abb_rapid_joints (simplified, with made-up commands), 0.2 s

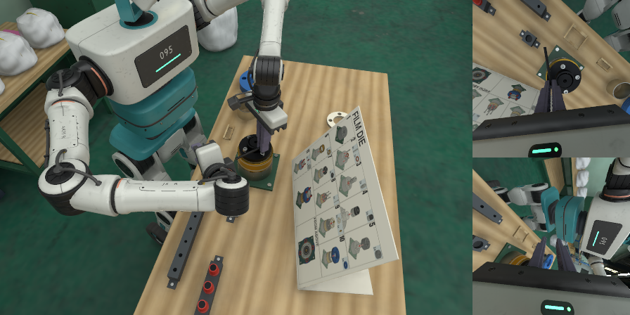R joints 94 38 -94 74 -30 111 -14, 368 -150 233, -75 43 -50, -44 25 86, 26. L joints 123 7 -122 86 -53 70 127, 463 16 161, 0 0 -100, -90 43 0, 5. Torso joints 386. Base. Camera 734 -472 824, -37 49 -79, 82 58 -3
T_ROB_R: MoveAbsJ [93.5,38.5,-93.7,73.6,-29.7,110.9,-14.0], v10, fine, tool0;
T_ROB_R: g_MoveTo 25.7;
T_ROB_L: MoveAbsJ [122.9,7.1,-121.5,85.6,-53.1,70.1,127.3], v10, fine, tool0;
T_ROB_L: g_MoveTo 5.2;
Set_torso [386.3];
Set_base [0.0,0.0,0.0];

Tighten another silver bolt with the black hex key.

T_ROB_R: MoveAbsJ [93.5,38.4,-93.7,73.5,-29.7,111.0,-14.0], v10, fine, tool0;
T_ROB_L: MoveAbsJ [122.6,7.1,-121.7,85.8,-53.4,69.7,127.3], v20, fine, tool0;
T_ROB_L: g_MoveTo 0.0;
Set_base [0.0,0.1,0.0];
